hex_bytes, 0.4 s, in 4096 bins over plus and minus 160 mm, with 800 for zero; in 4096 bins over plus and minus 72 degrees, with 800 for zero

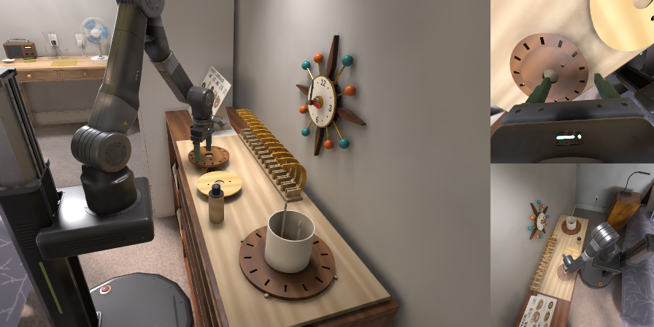R -146 571 1078, 0 100 0, -33 0 -94, 86. Base. Camera 655, 2 49 87, 100 -4 0

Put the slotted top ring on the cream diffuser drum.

80A80B92C800800800379800800800
